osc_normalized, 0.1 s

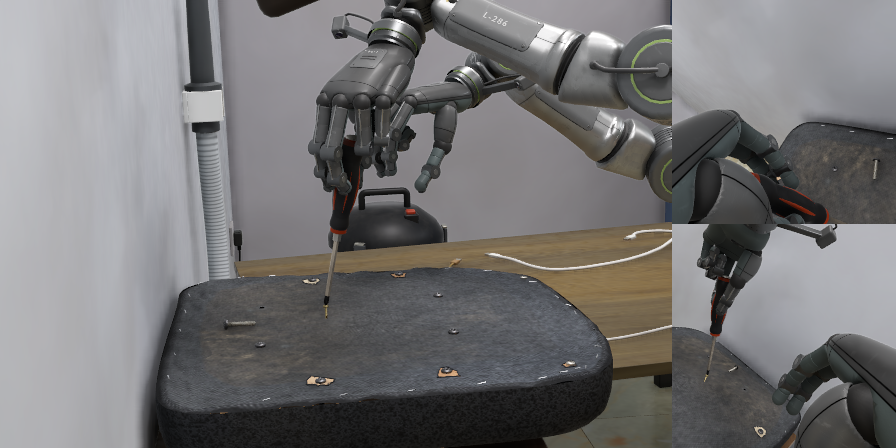R 829 -82 374, 27 41 -87, 70 54 47, 44, tips 18 24 148, 28 86 149, 8 86 149, -12 48 79, -26 47 71. L 874 167 418, 8 6 -100, -38 -92 -9, 23, tips 17 -36 147, 29 -75 148, 7 -77 149, -12 -51 67, -26 -50 61. Camera 677 1450 672, 16 -96 -23, -99 -15 -4

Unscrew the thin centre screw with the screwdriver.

[0.000, 0.000, 0.000, 0.000, 0.000, 0.000, 0.22, 0.000, 0.000, 0.000, 0.000, 0.000, 0.000, 0.000, 0.000, 0.000, 0.000, 0.000, 0.000, 0.000, 0.000, 0.000, 0.011, 0.010, 0.003, -0.001, 0.004, -0.108, 0.59, -0.002, 0.007, 0.000, 0.000, 0.000, 0.000, 0.000, -0.006, 0.000, 0.000, 0.000, 0.000, 0.000, 0.000, 0.000]
